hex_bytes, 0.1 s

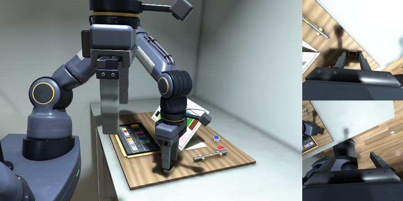R -47 118 317, 0 100 0, 1 0 -100, 110. L 67 357 549, 0 100 0, -50 0 -87, 41. Base. Camera 406, 1 31 95, 100 -4 0

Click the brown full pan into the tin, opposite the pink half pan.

8008008008008008000007F77FF83D800800800A0B800800800
